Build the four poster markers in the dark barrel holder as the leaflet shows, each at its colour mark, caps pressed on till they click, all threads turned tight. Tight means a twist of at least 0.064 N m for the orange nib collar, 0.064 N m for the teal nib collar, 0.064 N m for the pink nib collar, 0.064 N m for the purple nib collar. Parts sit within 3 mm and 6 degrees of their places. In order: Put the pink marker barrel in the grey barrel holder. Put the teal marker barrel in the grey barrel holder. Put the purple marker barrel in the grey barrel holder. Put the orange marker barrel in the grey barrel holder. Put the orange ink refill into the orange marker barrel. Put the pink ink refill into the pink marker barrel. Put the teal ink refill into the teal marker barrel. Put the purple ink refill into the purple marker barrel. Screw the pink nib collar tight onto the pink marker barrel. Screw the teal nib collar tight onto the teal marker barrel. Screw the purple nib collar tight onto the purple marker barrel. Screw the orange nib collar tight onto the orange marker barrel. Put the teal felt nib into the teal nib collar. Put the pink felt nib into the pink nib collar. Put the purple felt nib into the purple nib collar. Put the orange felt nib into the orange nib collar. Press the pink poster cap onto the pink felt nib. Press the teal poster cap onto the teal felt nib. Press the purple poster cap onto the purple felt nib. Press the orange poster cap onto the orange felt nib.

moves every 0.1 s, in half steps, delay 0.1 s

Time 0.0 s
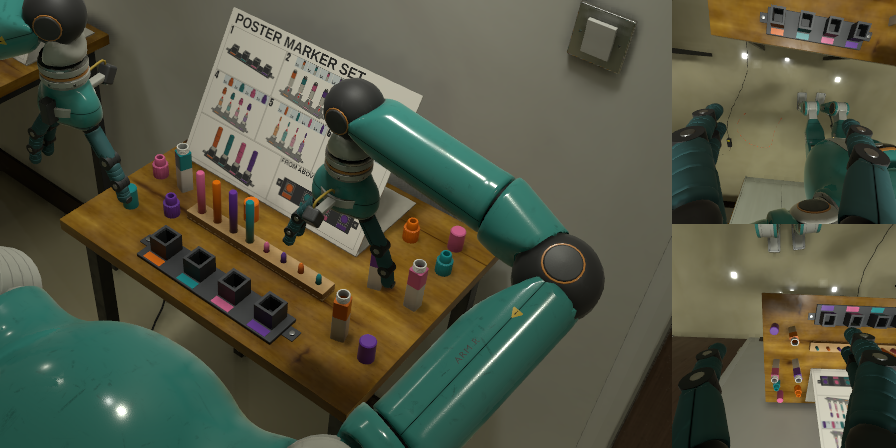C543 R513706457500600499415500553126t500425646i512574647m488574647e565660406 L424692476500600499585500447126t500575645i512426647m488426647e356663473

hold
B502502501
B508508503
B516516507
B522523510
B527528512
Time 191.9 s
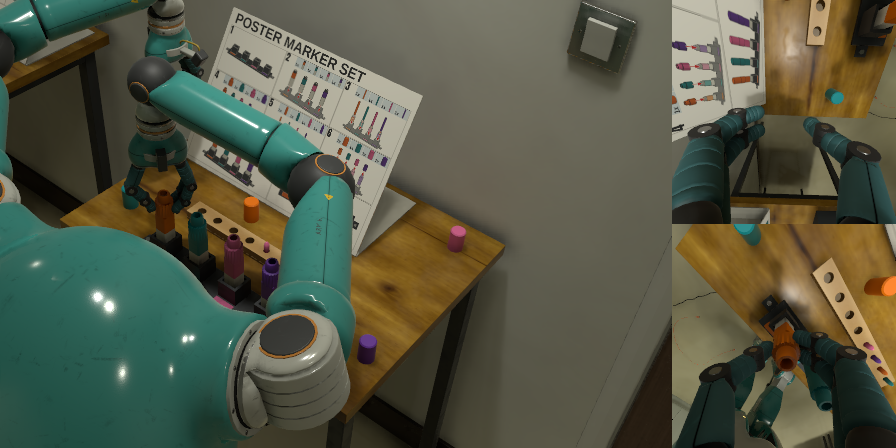C543 R443741517500600500598500520020t500481645i512518646m488519647e505695478 L439727570500600500439500421043t500531646i512471647m488471647e377682530

R499500501500568500500
R500500500500540500500e500496500
hold
hold
hold
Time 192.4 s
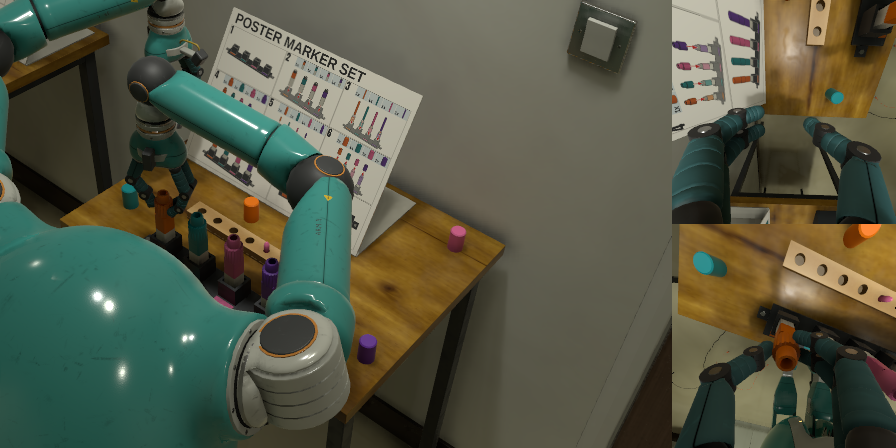C543 R443741518500600500597500478020t500481645i512518646m488519647e505696478 L439726570500600500439500421043t500531646i512471647m488471647e377682530

R500500500500498500500t500509496i500493497m500491497
R500500500500496500500t500503499i500497499m500497499
R500500500500494500500t500499500i500501500m500501500
R500500500500488500500t500498500i500502500m500502500
R500500500500462500500t500497500i500504500m500503500
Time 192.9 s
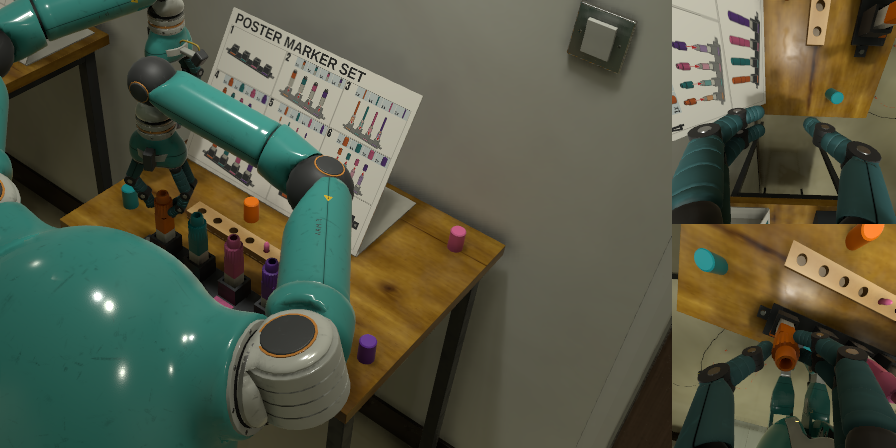C543 R443741518500600500598500482023t500480645i512519647m488520647e505696478 L439727570500600500439500421043t500531646i512471647m488471647e377682530

R501500499500434500500t500496500i500504500m500504500
R500500497501410499500t500495500i500505500m500504500
R500500497501398499500t500497500
R500500500500392500500e503490500
R500500500500390500500
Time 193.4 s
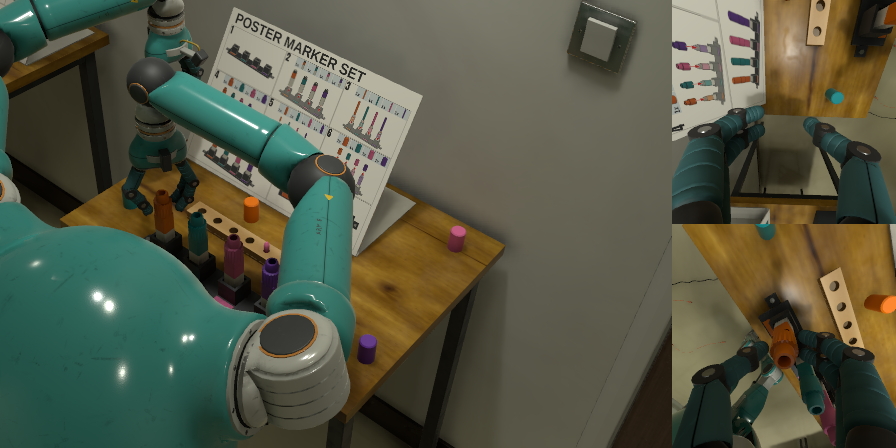C543 R443741517500600500584500554034t500474645i512524647m488525647e505695478 L439727570500600500439500421043t500531646i512471647m488471647e377682530

R501500499501390499500
R501500499501390499500
R503500500499390499500
R503500500499392499500e503490500
R500500500500392500500
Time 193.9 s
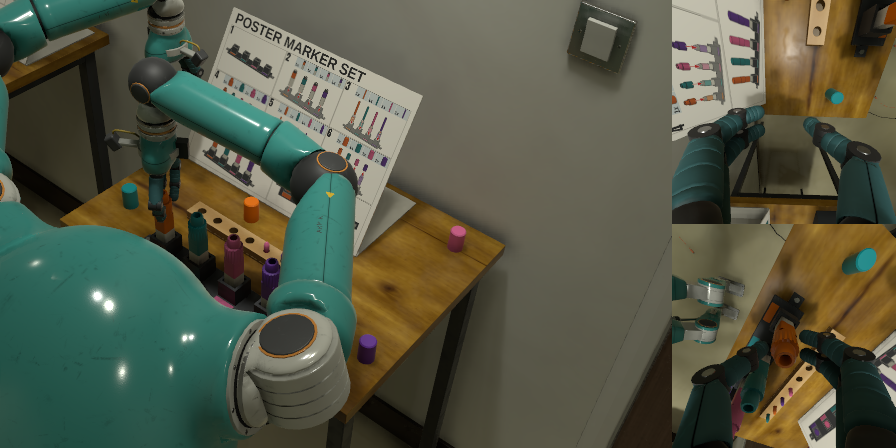C543 R444741517500600500495500600034t500474645i512525647m488525647e506694478 L439727570500600500439500421043t500531646i512471647m488471647e377682530

R500498500500390500500
R503500500501392499500
R503500503501390499500
R501500501500390500500e503492500
R500500500500390500500
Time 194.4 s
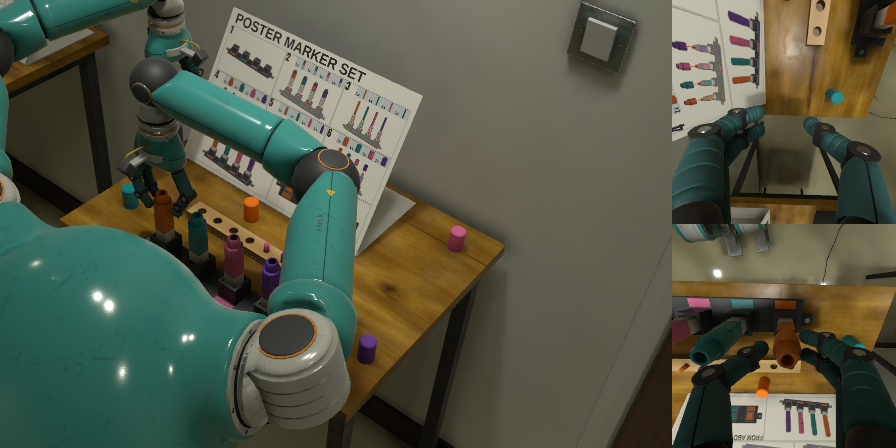C543 R444741517500600500411499546034t500474645i512525647m488525647e507693478 L439727570500600500439500421043t500531646i512471647m488471647e377682530

R500500503501390499500
R500500503501390499500
R499500501500392497500
R499500501499390499500e497492500
R499500501500392500500
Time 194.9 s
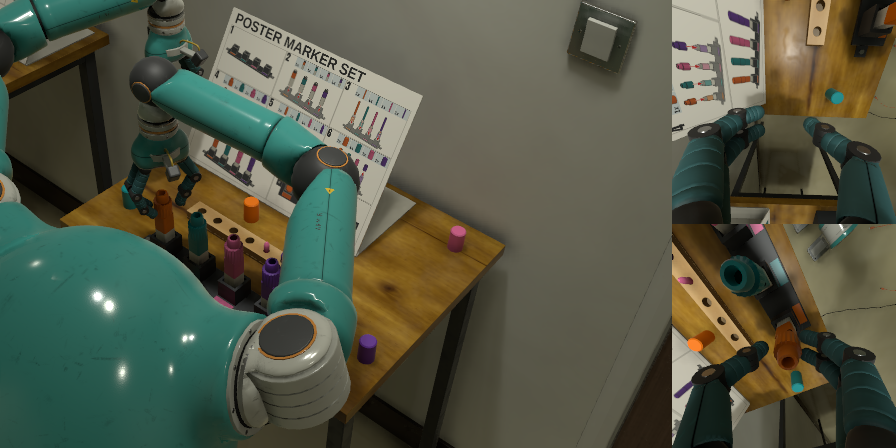C543 R444741518500600500416500446034t500474645i512525647m488525647e506692478 L439727570500600500439500421043t500531646i512471647m488471647e377682530

R499500501501390499500
R499500501501390499500
R499500501500394500500
R500500500500408500500e500494500
R499500499501430499500
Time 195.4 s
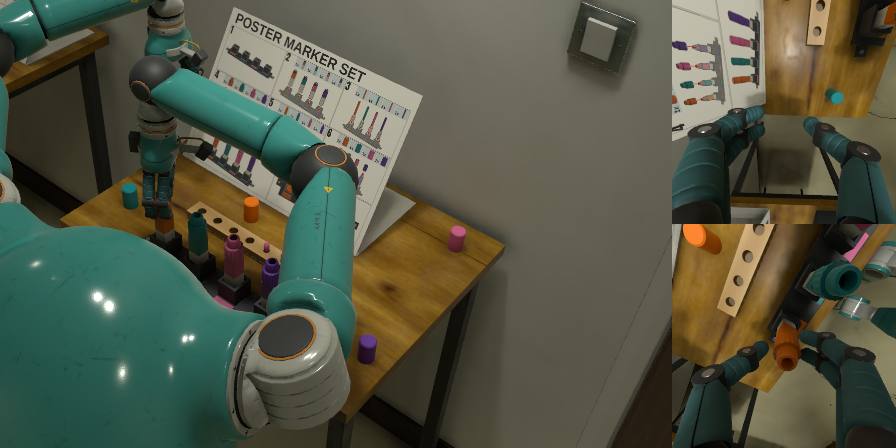C543 R444741518499600500502500400034t500474645i512525647m488525647e506691478 L439726570500600500439500421043t500531646i512471647m488471647e377682530

R500500500501462499500
R500502500500488500500
R500500500
hold
Rt500504500i500496500m500495500
R500500500500502500500t500505500i500495500m500494500
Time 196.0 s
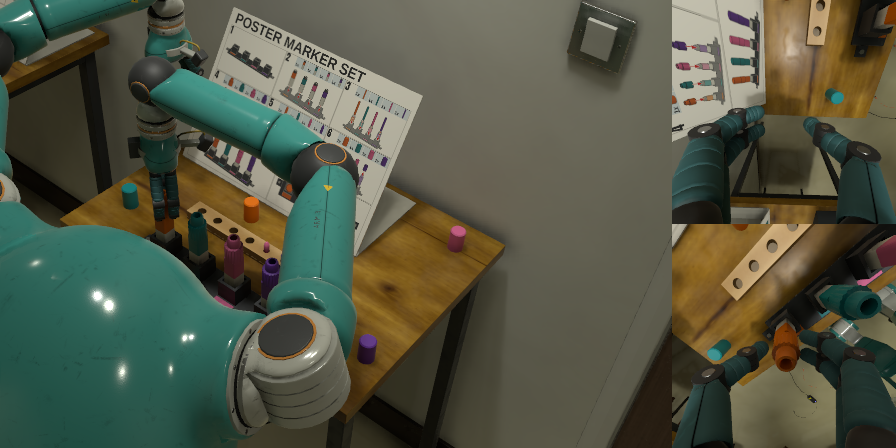C543 R444741518500600501526501404034t500474645i512525647m488525647e506690478 L439727570500600500439500421043t500531646i512471647m488471647e377682530

R500500500500506500500t500505500i500495500m500494500
R500500500500514500500t500505500i500495500m500494499
R500500500500526500500t500501500i500495500m500498499
R500500500500548500500i500495500
R501500501499570501500t500503499i500499499m500497499
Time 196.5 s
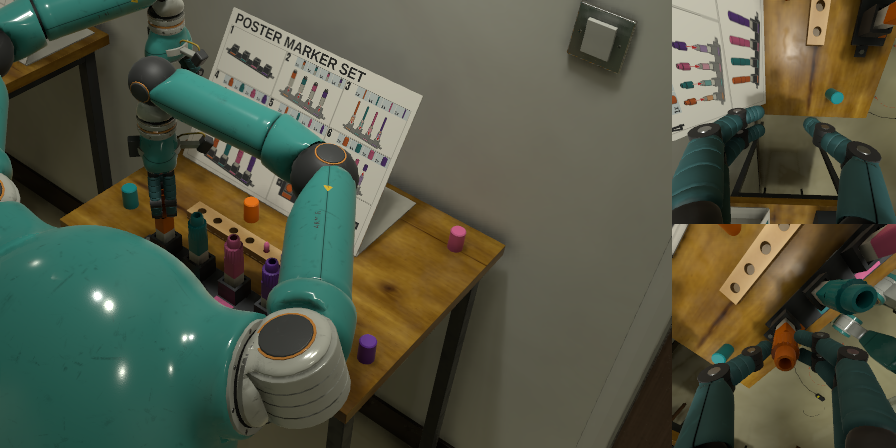C543 R444741518500600501515501401023t500479646i512518647m488520647e506690478 L439727570500600500439500421043t500531646i512471647m488471647e377682530

R503500500499584501500t500509497i500496498m500493498e503498500
R501502499500592500500t500512496i500495498m500491498
R501500499500594500500t500512496i500493498m500490497
R501500499500596500500t500512496i500492497m500489497
R500500500500596500500t500513495i500491497m500488496
